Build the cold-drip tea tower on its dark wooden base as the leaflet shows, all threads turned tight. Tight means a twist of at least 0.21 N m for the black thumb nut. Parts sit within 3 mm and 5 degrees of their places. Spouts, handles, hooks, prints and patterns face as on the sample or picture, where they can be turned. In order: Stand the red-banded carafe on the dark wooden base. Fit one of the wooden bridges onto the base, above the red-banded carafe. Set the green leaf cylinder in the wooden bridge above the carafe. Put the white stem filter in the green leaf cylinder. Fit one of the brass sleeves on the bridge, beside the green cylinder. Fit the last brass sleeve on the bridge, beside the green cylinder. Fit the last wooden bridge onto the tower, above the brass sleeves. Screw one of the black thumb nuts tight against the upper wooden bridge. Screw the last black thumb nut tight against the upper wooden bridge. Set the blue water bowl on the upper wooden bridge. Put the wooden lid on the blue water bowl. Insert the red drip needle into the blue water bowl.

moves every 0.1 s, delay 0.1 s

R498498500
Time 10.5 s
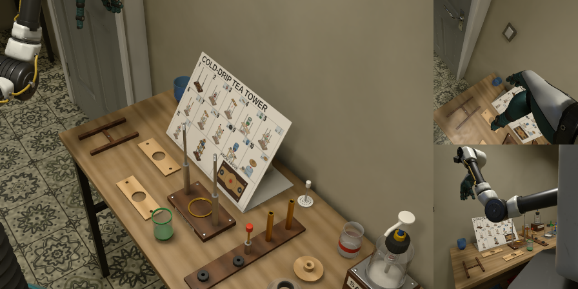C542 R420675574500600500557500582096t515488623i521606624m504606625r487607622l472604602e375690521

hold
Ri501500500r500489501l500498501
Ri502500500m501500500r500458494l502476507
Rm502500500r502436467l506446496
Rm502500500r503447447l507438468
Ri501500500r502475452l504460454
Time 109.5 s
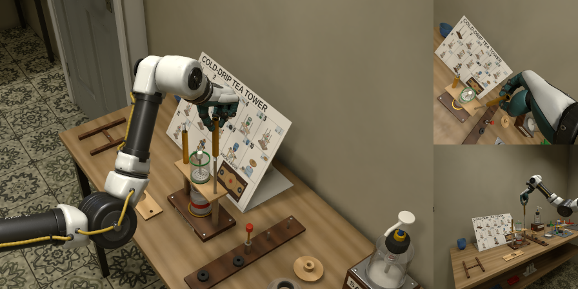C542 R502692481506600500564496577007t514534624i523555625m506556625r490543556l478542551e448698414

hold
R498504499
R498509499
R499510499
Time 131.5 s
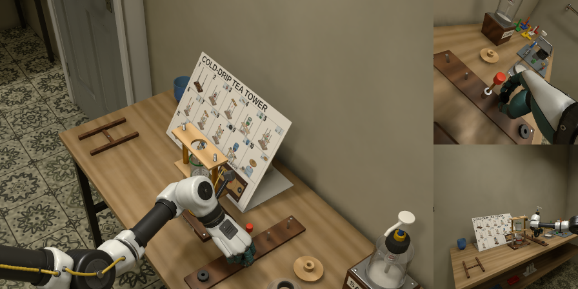C542 R518769448508599511578501437022t515529624i524565625m506565625r491540560l479539554e439723398

R498451493500485505500r500501498l500501498
R493452503498482504500
R489452512497480503500
R487452519498480502500r499501499l500501499
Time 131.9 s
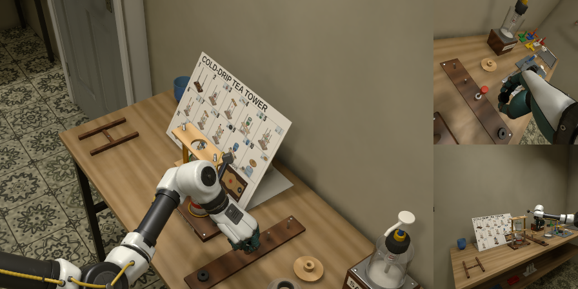C542 R517750447500599510590505456022t515529624i524565625m506565625r491540557l479540552e447716388

R486452522498480501500
R486453523498480500500
R485455524499480500500r500502499l500501500
R484458523499480501500
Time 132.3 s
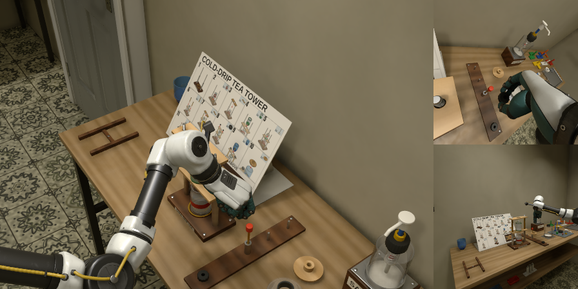C542 R510729457496600506599505486022t515529624i524565625m506565625r490542557l478541551e449711393

R483461522499480501500
R483463522500480500500
R483466521500480500500
R484470523501480500500
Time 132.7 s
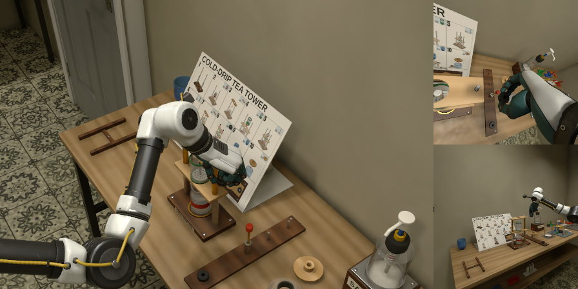C542 R505716465494600504599505511022t515529624i524565625m506565625r490543556l478542551e448709401

R484473525501480500500
R484476526501481500500
R484479528502480500500
R484482529503480501500
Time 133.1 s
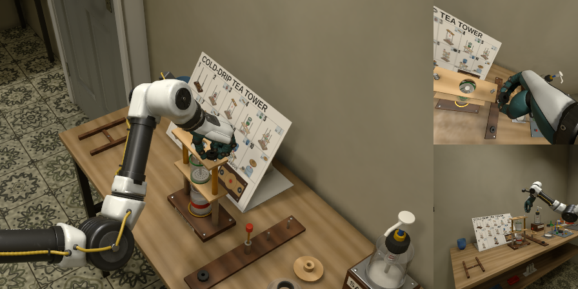C542 R499706476493600503592505538022t515529624i524565625m506565625r490543556l478542551e446706412

R484485530503480501500
R484487530503481500500
R484490531503480500500
R484492532503480500500
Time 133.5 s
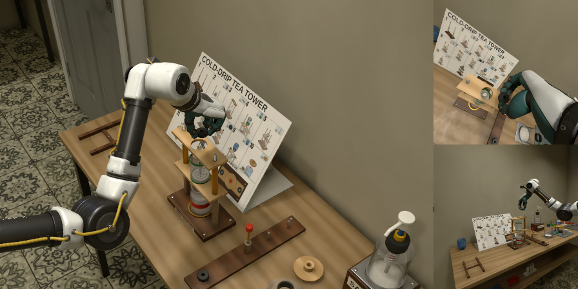C542 R492700490491599505575504566022t515529624i524565625m506565625r490543556l478542551e442703422

R484494532503480500500
R483496532503480500500
R484498529503481500500
R485506525503483500500
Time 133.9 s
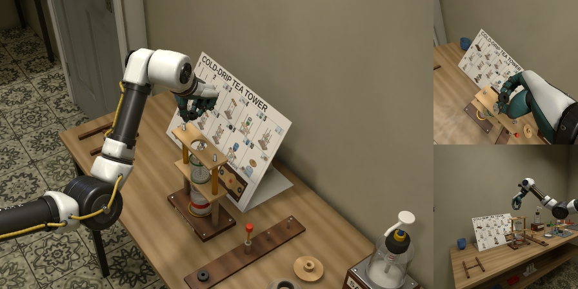C542 R486699502489599505556502583022t515529624i524565625m506565625r490543556l478542551e437698430

R488514520502487500500
R492521512501492500500
R496520504
R498513499
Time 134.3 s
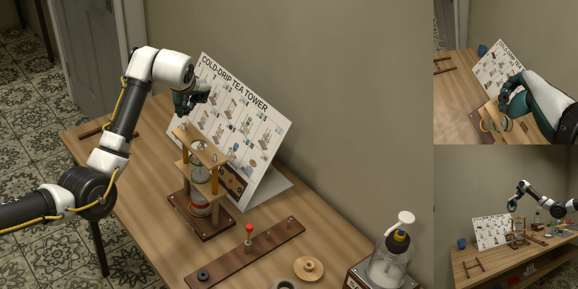C542 R482706509488599505542500591022t515529624i524565625m506565625r490543556l478542551e435700431

hold
hold
R498498499
hold
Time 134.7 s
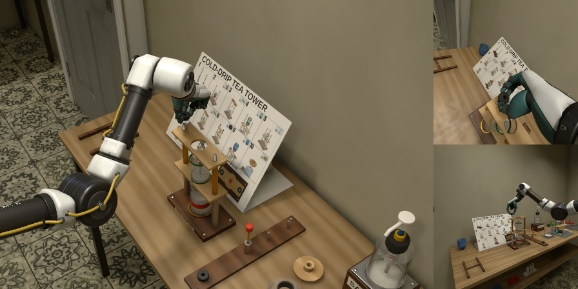C542 R482709509488599505542500591022t515529624i524565625m506565625r490543556l478542551e435701431

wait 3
R498499498
R497501497501500499500
R497504497
R497506497500500499500
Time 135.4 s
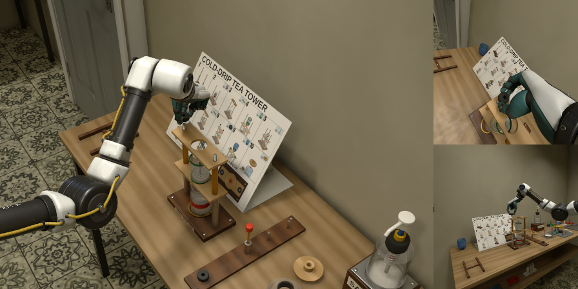C542 R482710509489599506542499591022t515529624i524565625m506565625r490543556l478542551e436703429

R498506498
R498505499
R498503499
hold
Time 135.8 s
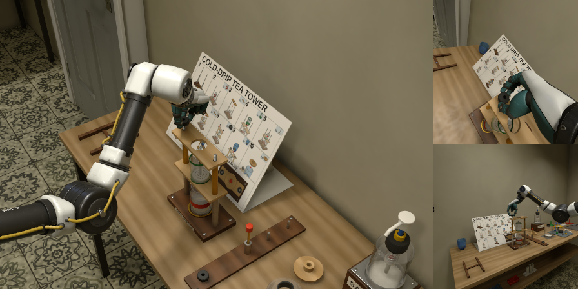C542 R482713508489599506542499591022t515529624i524565625m506565625r490543556l478542551e435705428

hold
hold
R499501499
R499504499
R499505499
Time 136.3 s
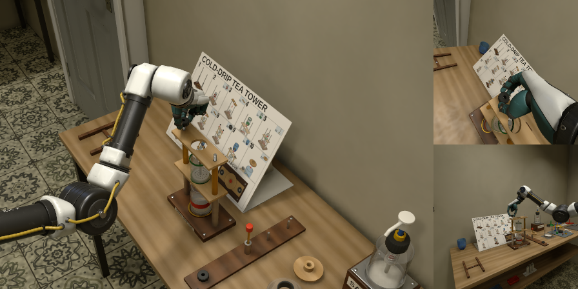C542 R482714508489599506542499591022t515529624i524565625m506565625r490543556l478542551e435705428

R499504499500501500500
R499502499500508500500
R498500499500515500500
R498498498500519500500
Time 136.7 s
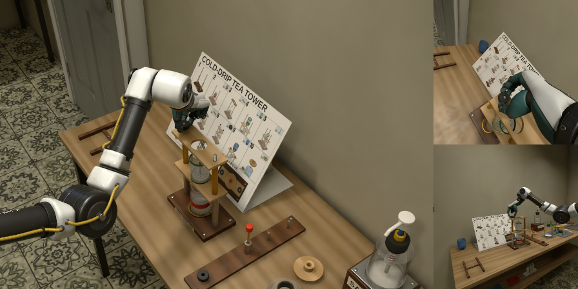C542 R482716509489599507549499587022t515528624i524564625m506565625r490543556l478542551e434707428

R499498498500520500500
R499499498500520500500t503518495i497490497m501490496
R498498498500518499500
R498498499500512499500
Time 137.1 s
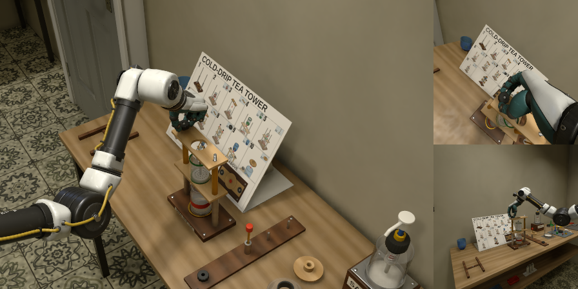C542 R482716509492599510573499569022t515528624i523565625m507565625r490543556l478542551e430710430

hold
hold
hold
hold
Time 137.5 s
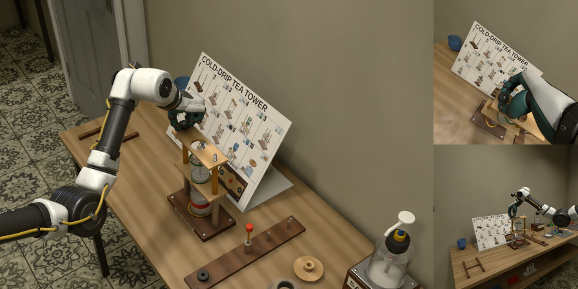C542 R482716509493599510576499566022t515528624i523565625m507565625r490543556l478542551e429710431

R499499498
R499500499
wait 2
Rt501514496i499492498m499493497
R498499499t500505499i500497499m500498499
Rt500499500i500501500m500501500
R499499499499500500500t500497500i500503500m501503500
R499498499494500496500t500495500i499504500m500504500
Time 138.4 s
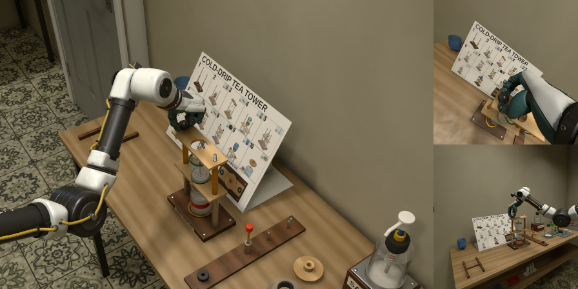C542 R482716509493599510576499566025t515527624i524566625m507567625r490543556l478542551e429710431

R498498498490500493500
R499497493493500494500t500498500i500502500
R503497486497500497500i500501500m500501500
R512497483
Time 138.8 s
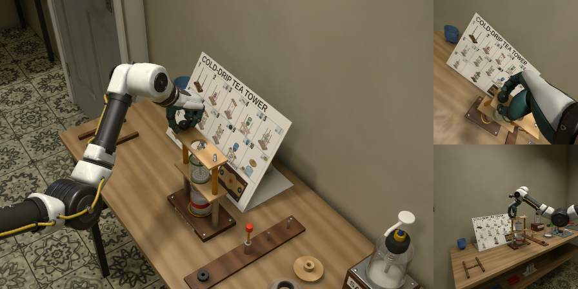C542 R482716507500600500575500566033t515523624i523571626m507570625r490543556l478542551e427710433

R517498488
R514498508r500499502l500499501
R503498528500499500500l501498503
R482498536i501500500r500498506l501498506
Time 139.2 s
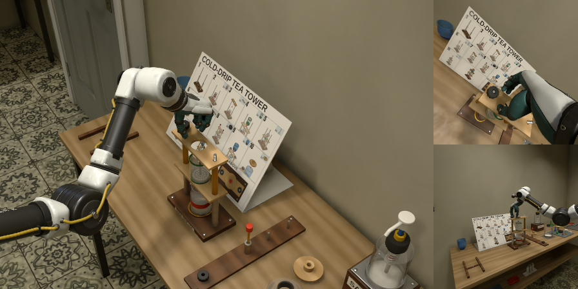C542 R489716506499600500575500566033t515523624i523571625m507571625r490542557l478541552e428705435

R466497531500498499500r500499504l500500504
R460498514t510504501l500500503
R467497494t516512501r500500502l500500502
R492499471500499500500t505505500m499501500r500499503l501499502
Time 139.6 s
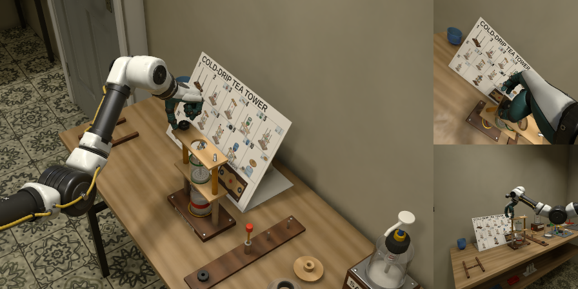C542 R476716513500600500574500567034t515522625i524571625m507571625r490541562l478540557e421708439

R515498462t500501500l501499502
R532498468500499500500i500501500r500500502
R537499482500499500500t498499500m498489498r500500502l500500501
R525498506i497493499m499494499
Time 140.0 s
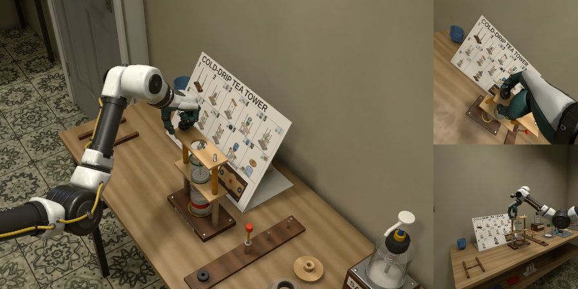C542 R484716504500600500572500569036t516523625i525575626m506574625r490540565l479539559e430710430

R505497529500499500500m500498500
R479498538i500499500m500500501
R464498531500499499500m500501500
R460498512501498500500t510503500
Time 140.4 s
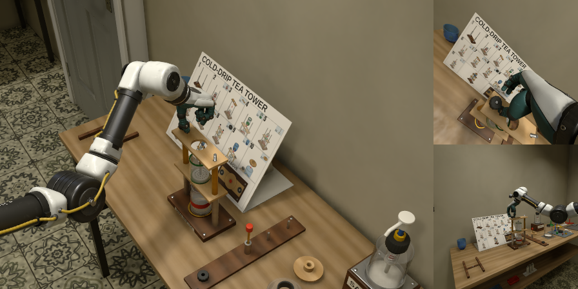C542 R483716513500600499572500570043t502513624i524571625m506571626r490540566l479539559e424704439

R468498492t516512501
R494499470500499500500t505505500
R516499462t500501500
R533498470500499500500m500499500
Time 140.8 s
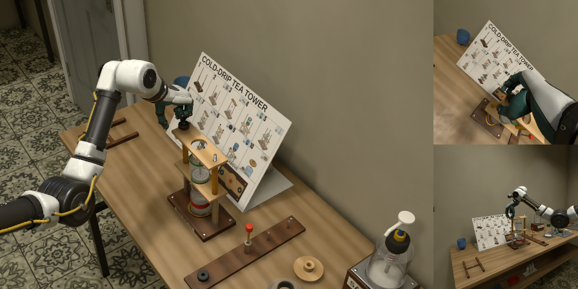C542 R476716509500600501569499572036t517524625i524571625m508578626r490540566l479539559e426712432

R537499484499499501500m498488498
R524498508i497492499
R503497529500499500500i499498500m500499500
R478498537500499499500
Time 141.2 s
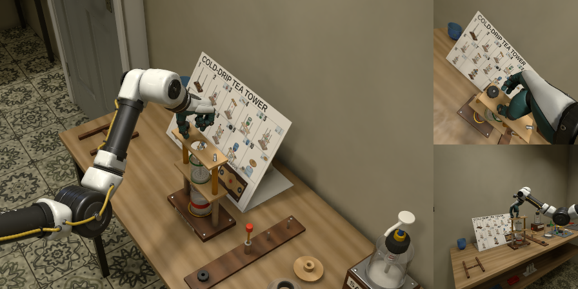C542 R489716506499600500569500573033t515523624i524571625m506570625r490540566l479539559e429705434

R463498529500499499500
R460498510501498500500t510504500
R469498490t515512501
R496499470500499500500t504504500
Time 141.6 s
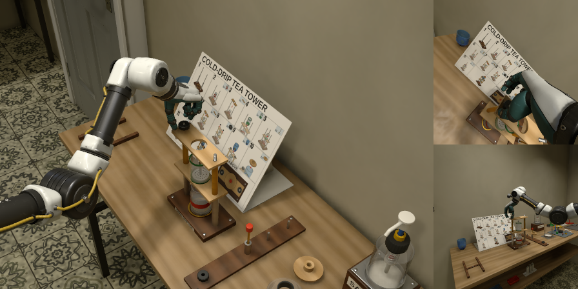C542 R477716514500600500567500574035t514521624i523571626m506571625r490540566l479539559e423709437

R518499462500499500500t500501500
R534498471500499500500t498499500
R538499486m498489498
R523498509500500500500i498492499
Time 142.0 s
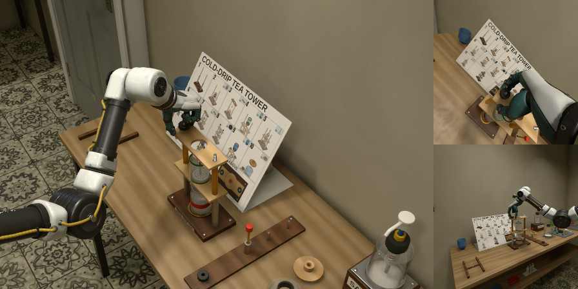C542 R484716504500600500565500576036t515523624i524575626m506573626r490540566l479539559e432709429

R502497529500499500500i500498499m500499500
R476498535500498499500
R462498527500498499500i500501500m500501500
R460498508t510504500
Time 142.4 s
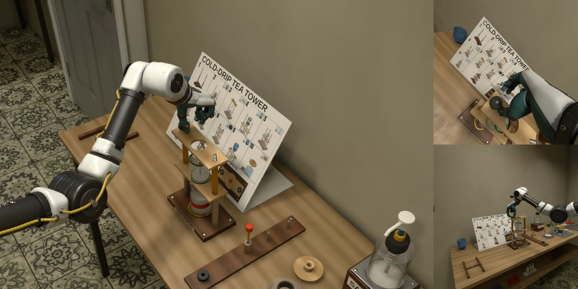C542 R485716512500600499564500576041t502515624i524571625m506571625r490540566l479539559e425705437

R470498489501499500500t515512500
R497499469500499500500t504505500
R520499463t500501500
R536498473500499500500
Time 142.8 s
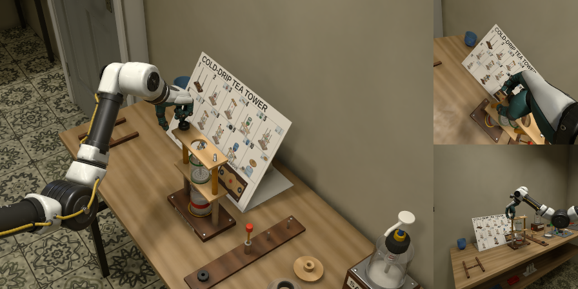C542 R476716509500600501562499578036t517524624i523571625m508577626r490540566l479539559e428712430

R539499488m498489498
R523498510499499500500i498492499
R500497529i500498500m500499500
R475498535500499500500
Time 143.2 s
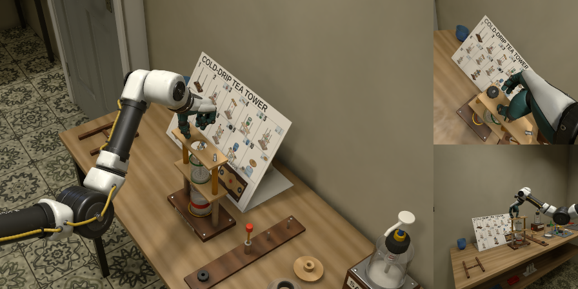C542 R489716509500600500561500579033t515523624i523571625m506571625r490540566l479539559e430704434

R461498525500499499500
R459498506501498500500t510503501
R470498488t515512501
R498499470500499500500t504504500
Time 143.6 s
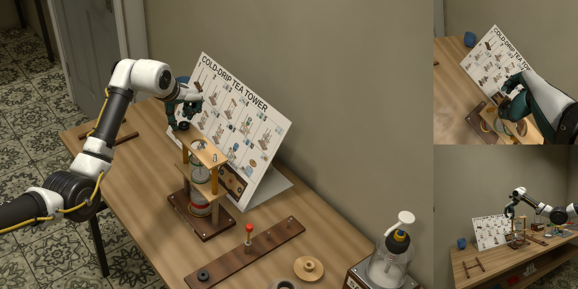C542 R476716513500600500559500580036t514520625i524571626m506571625r490540566l479539559e424709435

R521499464t500501500
R536498474500499501500
R539499489m498489498
R523498511500499500500i498492499
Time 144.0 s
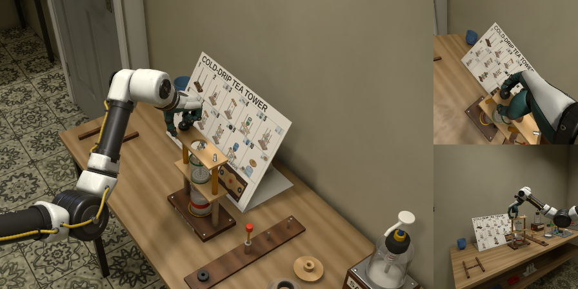C542 R485717504500600500558500582037t516523625i525575626m507573626r490540566l479539559e433708428

R499497530i499498500m500499500
R473498533500498499500
R459498524m500501500
R459498504501498500500t510504500
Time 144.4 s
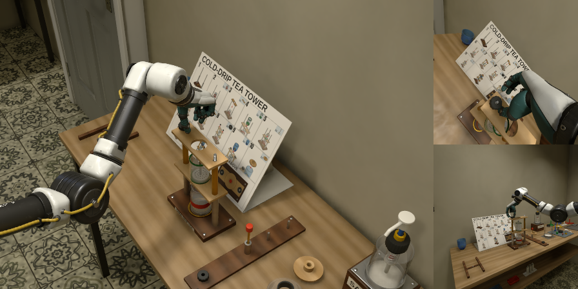C542 R485717512500600499557500582041t503515624i523571626m506571625r490540566l479539559e427705436

R471498486t514512500
R500499469500499500500t504504499
R523499465t500501500
R538498476500499500500t498499500
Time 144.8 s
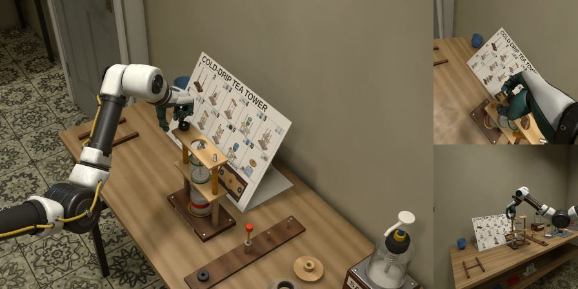C542 R478716507500600501554499584038t517523624i523571626m508581627r490540566l479539559e430712429

R540499491m498489498
R522499512499499500500i499493499
R497497530m500499500
R471498532
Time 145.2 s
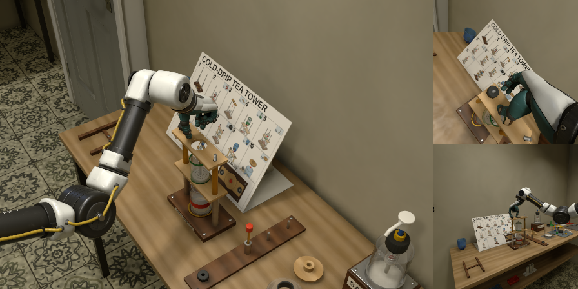C542 R489717507499600500553500585033t515523624i524571626m506570625r490540566l479539559e431704433

R459497522500499499500
R459498502501498500500t510505501
R472498484501498500500t514512500i500501500
R502499469t504504500
